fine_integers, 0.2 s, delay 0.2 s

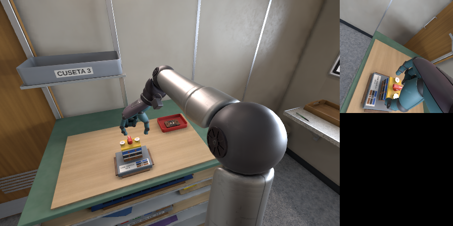R 517 82 227, 0 0 -100, 26 97 0, 40, tips 15 9 124, 15 85 125, 7 43 74, -10 40 66, -22 40 59. Base. Camera 25 123 626, 79 -29 -55, -34 -94 0
51733,8206,22685,4050,31119,52,3987,1515,918,12421,1483,8478,12536,656,4331,7394,-983,3993,6604,-2166,3961,5923,0,0,0

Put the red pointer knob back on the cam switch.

done
